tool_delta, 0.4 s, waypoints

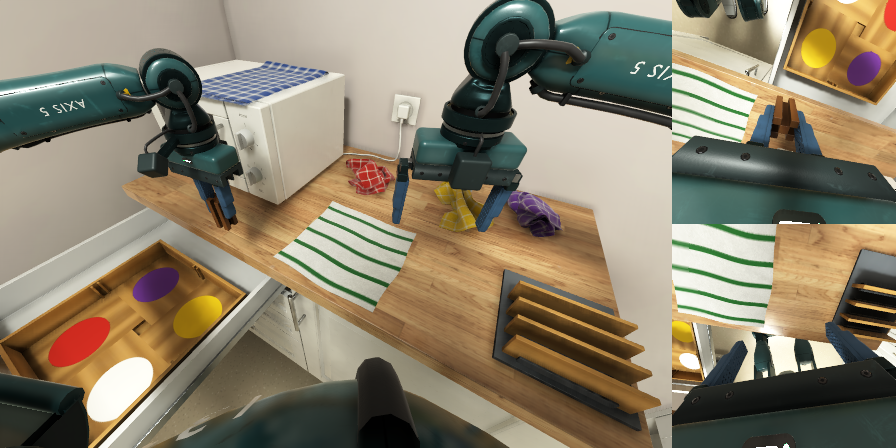R 150 235 274, 0 100 0, 99 0 -14, 110. L -211 285 359, 0 100 0, -91 0 41, 28. Base. Head 8 42. Camera 584, 0 67 74, 100 0 0

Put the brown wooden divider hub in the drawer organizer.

R500500500500500500500 L500500500500500500472 B500500608 E501500
